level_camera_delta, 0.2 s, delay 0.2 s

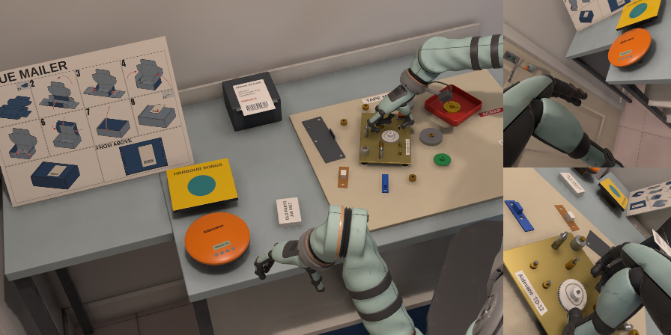R 221 1179 1245, 1 100 -7, -98 -1 -18, 32, tips 13 9 91, 13 70 91, 5 37 62. L -16 1028 740, 0 100 0, 92 0 -40, 81, tips 13 10 103, 18 -89 104, 3 -89 105. Base. Camera 1222, -6 71 70, 100 8 0

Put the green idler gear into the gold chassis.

R502498498500501500498t501502499i501497500m500500500 L500500500500500500500 B500500500
